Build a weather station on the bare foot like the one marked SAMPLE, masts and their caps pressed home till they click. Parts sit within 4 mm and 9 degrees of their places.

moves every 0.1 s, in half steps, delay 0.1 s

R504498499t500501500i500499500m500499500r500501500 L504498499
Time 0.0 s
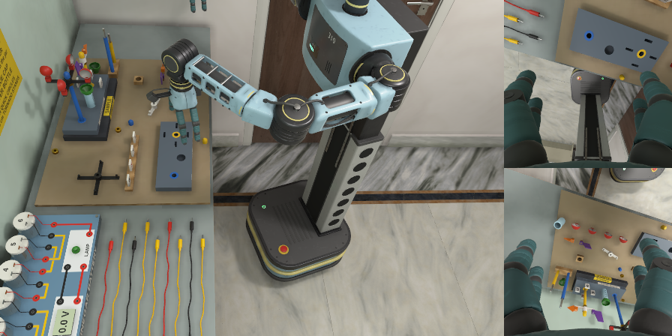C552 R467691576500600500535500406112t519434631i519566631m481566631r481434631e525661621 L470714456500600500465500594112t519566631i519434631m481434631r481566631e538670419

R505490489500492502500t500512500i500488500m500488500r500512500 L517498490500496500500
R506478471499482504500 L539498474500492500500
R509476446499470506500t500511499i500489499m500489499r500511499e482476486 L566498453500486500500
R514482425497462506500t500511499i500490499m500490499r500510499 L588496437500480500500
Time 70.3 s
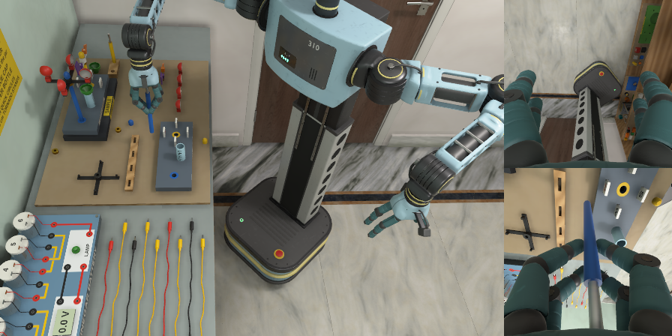C552 R441729481505597478598500520009t519490630i519515630m481506631r481495631e453667569 L609724384500600500400500491112t519566631i519434631m481434631r481566631e665659436

R550494410500550498500e474480415
R550494410498550498500e478482410
R548496411498550500500e483482405
R548496411498550500500e488482401
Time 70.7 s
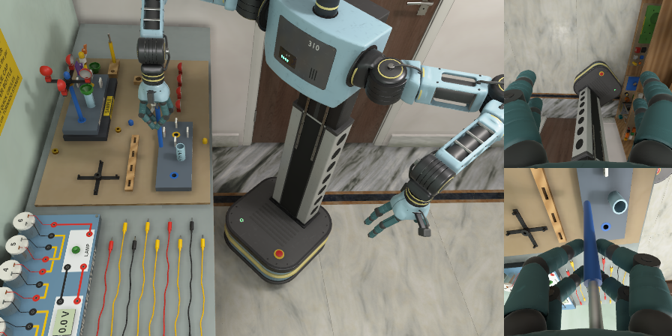C552 R449728465498597477600500491009t519490630i519515630m481506631r481495631e449663555 L610724384500600500400500491112t519566631i519434631m481434631r481566631e665659436

R545502417500548500500
R542512426500546498500
R533522445498536500500
R520532467498526500500
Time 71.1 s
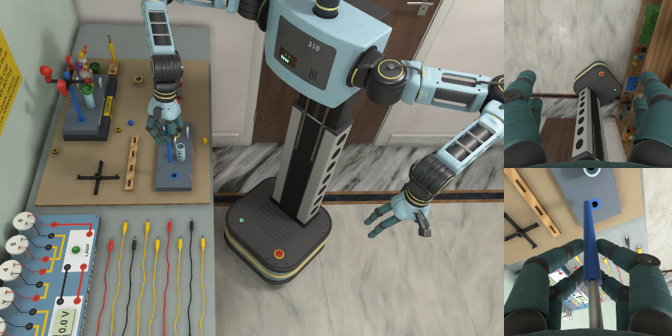C552 R456729451492598479593500464009t519490630i519515630m481506631r481495631e447661538 L610724384500600500400500491112t519566631i519434631m481434631r481566631e665659436

R509530489498514500500
R502520500
hold
hold
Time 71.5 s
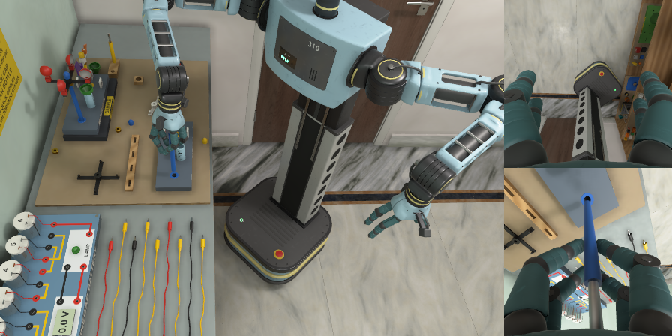C552 R458733448490597479590500456009t519490630i519515630m481506631r481495631e448662532 L610724384500600500400500491112t519566631i519434631m481434631r481566631e665659437

hold
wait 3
R499498504
hold
R499498504
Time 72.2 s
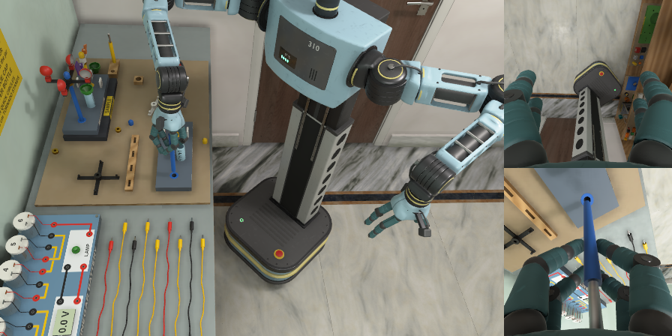C552 R458733448490597479590500456009t519490630i519515630m481506631r481495631e448662532 L610724384500600500400500491112t519566631i519434631m481434631r481566631e665659437

hold
R501500504
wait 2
R498512502t500506498i500487495
R498526502498500498500
R498534502497500496500
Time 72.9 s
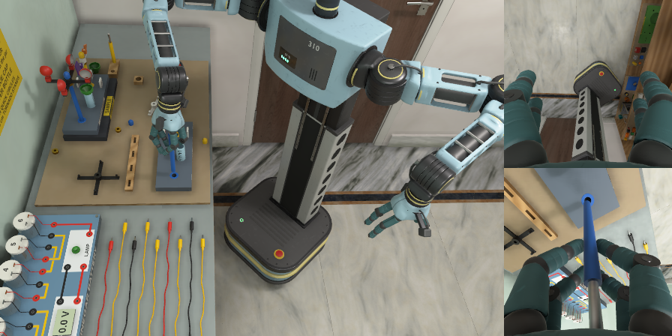C552 R457735448490597479590499456009t519490630i519515630m481506631r481495631e447663533 L610724384500600500400500491112t519566631i519434631m481434631r481566631e665659437

R498530502
R499524504
R501516504
R501510504
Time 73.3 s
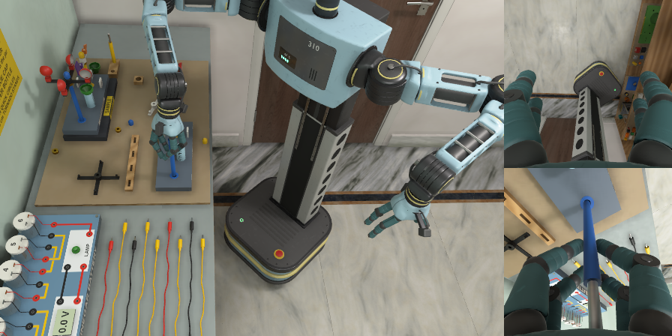C552 R457740448492597478590498456009t519490631i519514630m481506631r481495631e447665532 L610724384500600500400500491112t519566631i519434631m481434631r481566631e665659437

R500506502
R500504502
hold
hold
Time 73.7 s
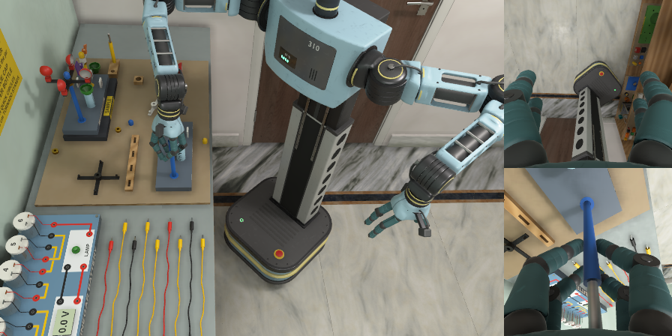C552 R457741448492597478590498456009t519490631i519514630m481506631r481495631e447666532 L610724384500600500400500491112t519566631i519434631m481434631r481566631e665659437

hold
R501512504
R501522504
R501526504
R500522502
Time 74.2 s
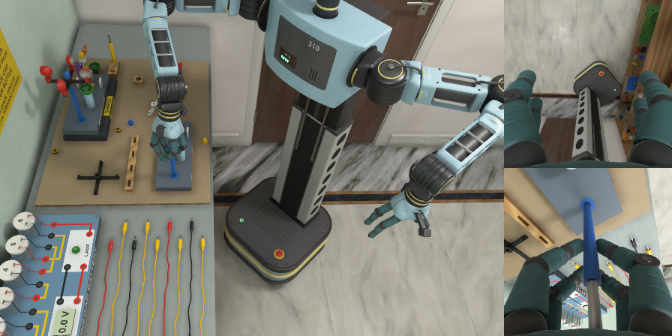C552 R457743448492597478590498456009t519490631i519514630m481506631r481495631e447667532 L610724384500600500400500491112t519566631i519434631m481434631r481566631e665659437

R500520502
R501524504
R499526504
Rt500508497i500490496
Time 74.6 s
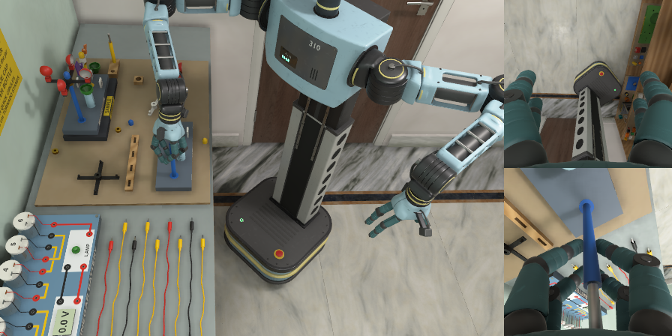C552 R458744448492597478590498456008t519490630i519514630m481506631r481495631e447668531 L610724384500600500400500491112t519566631i519434631m481434631r481566631e665659436

R498524502
hold
R498516502
R498510502
R498506502
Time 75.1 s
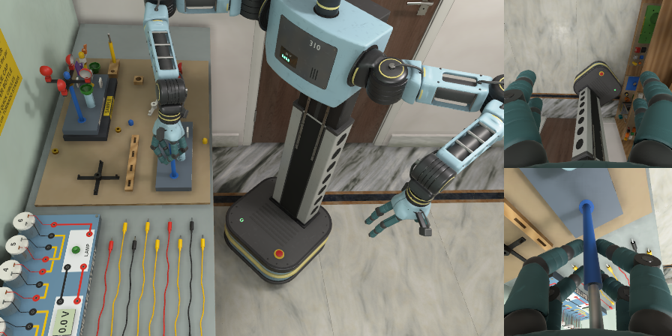C552 R457745448492597478590497456008t518490630i519514630m481506631r481495631e447668531 L610724384500600500400500491112t519566631i519434631m481434631r481566631e665659436

R498502502e500490502
R499500504e500494500
Re500496500
hold
